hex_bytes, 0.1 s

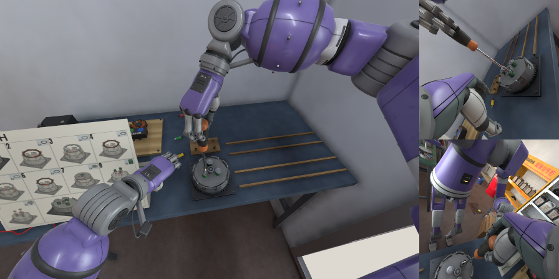R -14 271 275, 1 100 0, -60 0 -80, 21, tips 7 29 123, 23 62 124, 8 68 125, -10 43 56. L -135 445 251, -8 91 41, -58 29 -76, 70, tips 15 -4 125, 21 -89 125, 4 -89 125, -12 -90 122. Base. Camera 540, 0 74 68, 100 0 0

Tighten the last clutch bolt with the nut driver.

8008058017F87FB8E9EF280F7F480480681680A800800800800800800800800800800800800454800800800800800800800800800800800800800800800
